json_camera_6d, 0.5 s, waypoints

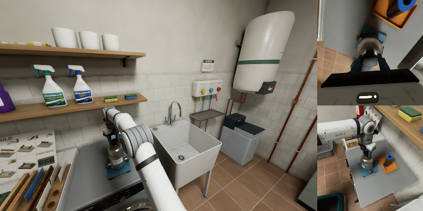R -308 253 738, 0 94 33, 56 -27 78, 43. Camera 721, 0 -94 -33
{"arm": {"position": [-0.308, 0.253, 0.738], "rotation": [-0.827, -0.188, 0.530, 0.562, -0.273, 0.781], "gripper": 0.043}}

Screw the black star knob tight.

{"arm": {"position": [-0.308, 0.254, 0.738], "rotation": [-0.804, -0.203, 0.559, 0.595, -0.272, 0.757], "gripper": 0.059}}
